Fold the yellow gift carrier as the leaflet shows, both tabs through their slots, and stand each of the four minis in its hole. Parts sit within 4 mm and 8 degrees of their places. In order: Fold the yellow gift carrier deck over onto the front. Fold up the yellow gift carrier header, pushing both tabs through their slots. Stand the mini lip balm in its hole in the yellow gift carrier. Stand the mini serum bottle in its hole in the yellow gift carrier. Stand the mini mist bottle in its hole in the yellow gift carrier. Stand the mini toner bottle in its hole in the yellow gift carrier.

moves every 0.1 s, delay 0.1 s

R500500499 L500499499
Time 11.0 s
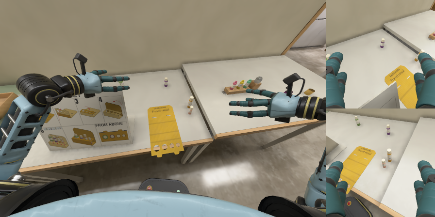C552 R576579320444554562579512561112t519434631i519566631m481566631r481434631e606606235 L451574346549542576586490450112t519566631i519434631m481434631r481566631e388592251

R500498499 L500497499
R500493499e500493500 L500493499e500494500
R500486499e500486500 L500486499e500487499
R500478499e500479500 L500479499e500479499
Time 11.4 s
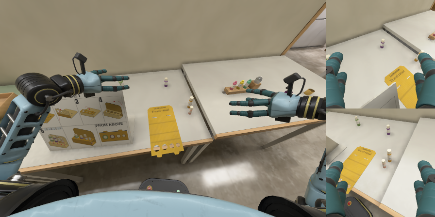C552 R576579320444555562579512561112t519434631i519566631m481566631r481434631e606606235 L452574346549542576586490450112t519566631i519434631m481434631r481566631e388592251

R500472498e501474502 L500472498e499474501
R500468498e503471503 L500468498e498471503
R500469499e503472502 L500469499e499472502
R500472499e501473501 L500472499e500473501
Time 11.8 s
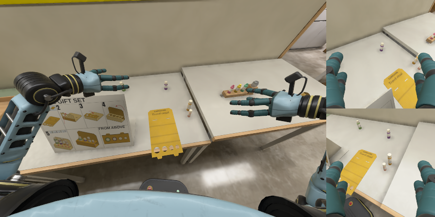C552 R576577320444555562579512561112t519434631i519566631m481566631r481434631e607606236 L452572346549542576586490450112t519566631i519434631m481434631r481566631e388591252

R500474499e500474500 L500474499e500474500
R500474499e500474500 L500474499e500474500
R500473499e500474500 L500473499e500474500
R500472499e500473501 L500472499e500473501
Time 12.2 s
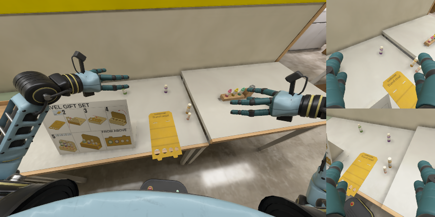C552 R576577320444555562579512561112t519434631i519566631m481566631r481434631e607605236 L452572346549542576586490450112t519566631i519434631m481434631r481566631e388591252

R500473499e500473500 L500473499e500473500
R500473499e500473500 L500473499e500473500
R500474499e500474499 L499474499e500474499
R499474499e499474499 L499474498e500474499
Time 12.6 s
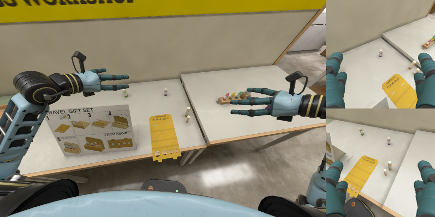C552 R576577320444555562579512561112t519434631i519566631m481566631r481434631e607605236 L452572346549542576586490450112t519566631i519434631m481434631r481566631e388591252

R499474499e499474499 L500474498e500474499
R500477498e497475498 L500476499e501475498
R500482498e497480496 L500482499e502480497
Re497488497 L500490499e501488498
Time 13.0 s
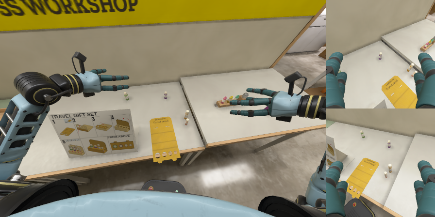C552 R576579320444555562579512561112t519434631i519566631m481566631r481434631e606606236 L451574346549542576586490450112t519566631i519434631m481434631r481566631e388592251

R500495499
hold
L500498499
hold
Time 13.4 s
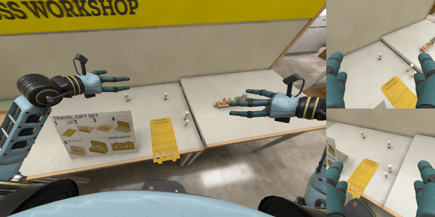C552 R576579320444555562579512561112t519434631i519566631m481566631r481434631e606606235 L452574346549542576586490450112t519566631i519434631m481434631r481566631e388592251

hold
hold
B501498500
B505490501
B511479501
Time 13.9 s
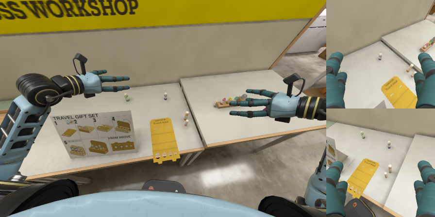C552 R577578320444555562579512561112t519434631i519566631m481566631r481434631e608606236 L452574346549542576586490450112t519566631i519434631m481434631r481566631e390592252

B517467502
B522456503
B526449503
B527446503
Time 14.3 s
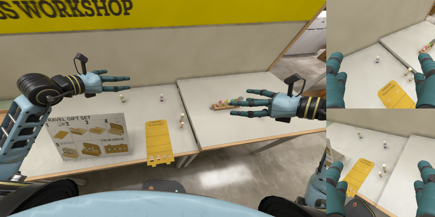C552 R577579320444555562579512561112t519434631i519566631m481566631r481434631e610606237 L452574346549542576586490450112t519566631i519434631m481434631r481566631e392592253

B527446503
B525449503
B522456503
B517466503
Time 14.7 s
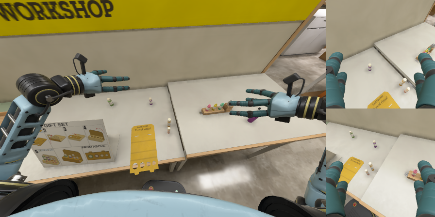C552 R576579320443554562579512561112t519434631i519566631m481566631r481434631e607606236 L451574345549543576586490450112t519566631i519434631m481434631r481566631e389592251

B512477502
hold
hold
hold
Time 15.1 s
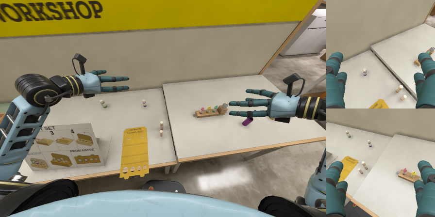C552 R575579319443554562578513561112t519434631i519566631m481566631r481434631e604606234 L451574345549543576586490450112t519566631i519434631m481434631r481566631e386593249

hold
hold
hold
hold
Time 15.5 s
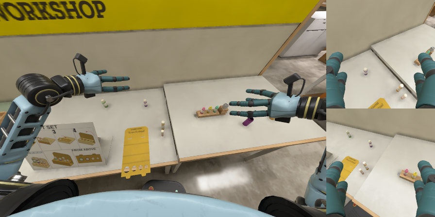C552 R576579320444555562579512561112t519434631i519566631m481566631r481434631e607606236 L452574346549542576586490450112t519566631i519434631m481434631r481566631e389592251

hold
hold
hold
hold
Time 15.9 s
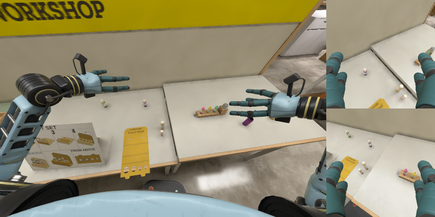C552 R576579320444554562579512561112t519434631i519566631m481566631r481434631e606606235 L452574346549542576586490450112t519566631i519434631m481434631r481566631e388592251

hold
hold
hold
hold
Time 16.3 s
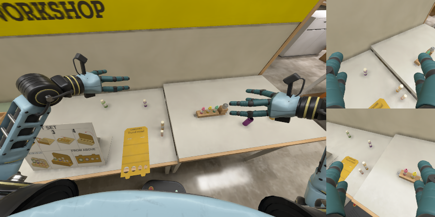C552 R576579320444555562579512561112t519434631i519566631m481566631r481434631e606606235 L452574346549542576586490450112t519566631i519434631m481434631r481566631e388592251

hold
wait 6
L504500497499501498500
L514501494496502492500e500499501
L530502489491505482500e499498503
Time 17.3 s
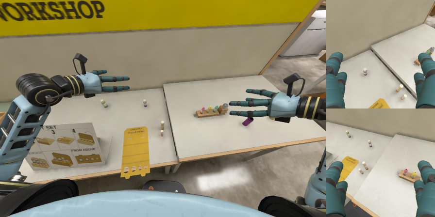C552 R576579320444555562579512561112t519434631i519566631m481566631r481434631e606606235 L452574345550542576586489450112t519566631i519434631m481434631r481566631e388592251

L546502482484508471500e498496504
L560501473475510460500e498495506
L569499464463511450500e497494506
L572496457449511441500e497493507
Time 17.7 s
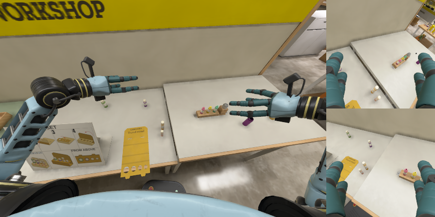C552 R576579320444555562579512561112t519434631i519566631m481566631r481434631e606606235 L469575339570535562570449450112t519566631i519434631m481434631r481566631e388591253

L567493455435509436500e496492507
L557492459420506433500e496491507
L543497468406502432500e496490506
L529507483393497433500e496490506
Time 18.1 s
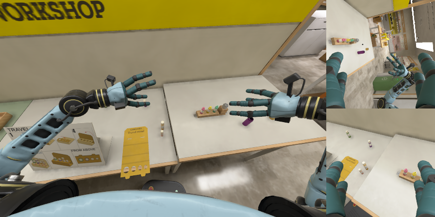C552 R576579320444555562579512561112t519434631i519566631m481566631r481434631e606606235 L492572324593508537504401512112t519566631i519434631m481434631r481566631e386587255

L514527498384491437500
L501553509379484441500
L487582511378475447500e494488501
L474608503380465454500e493485501
